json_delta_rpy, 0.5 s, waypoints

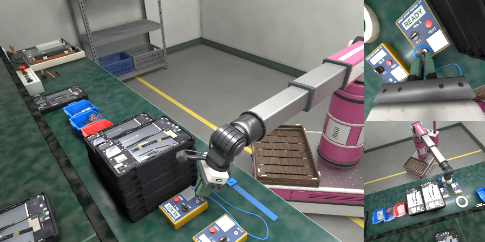R 656 844 80, 40 14 -91, 33 -94 0, 9. Camera 579 1409 715, 17 -81 -56, -98 -16 -8

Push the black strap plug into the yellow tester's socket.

{"arm": {"position": {"x": -1.2, "y": -0.7, "z": -7.7}, "grip": 0.00}}
